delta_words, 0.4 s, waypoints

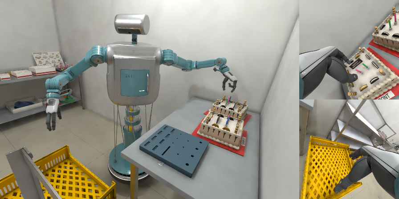R -508 471 726, 0 100 0, 19 0 -98, 96, tips 15 -12 123, 21 106 124, 4 106 125. L 617 327 1065, 0 100 0, -72 0 69, 25, tips 14 -19 124, 15 -74 125, 6 -43 73. Base. Camera 506, 2 38 92, 100 -5 0

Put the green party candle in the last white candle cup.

R right 0 L right 7 up 18 away 33 tipaway 0 open 1t500500500i499500501m500500500 B500500500
